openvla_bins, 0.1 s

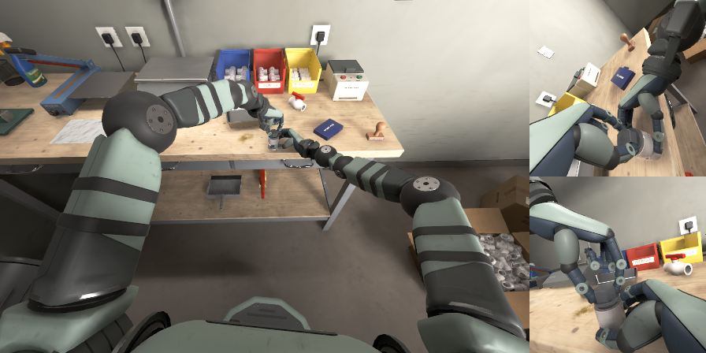R 32 -130 725, -92 14 37, 4 -89 45, 32, tips 13 15 104, 17 61 105, 4 60 105, -10 57 102. L 29 -156 691, 0 57 82, -78 52 -35, 10, tips 18 -24 105, 18 -55 105, 5 -38 53, -8 -36 47. Camera 1427, 0 -61 -79

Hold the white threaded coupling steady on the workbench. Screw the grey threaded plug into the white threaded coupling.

128 128 128 128 128 128 55 128 128 128 128 128 128 128 128 128 128 128 128 128 127 127 128 128 128 0 128 128 128 128 128 128 128 128 128 128 128 128
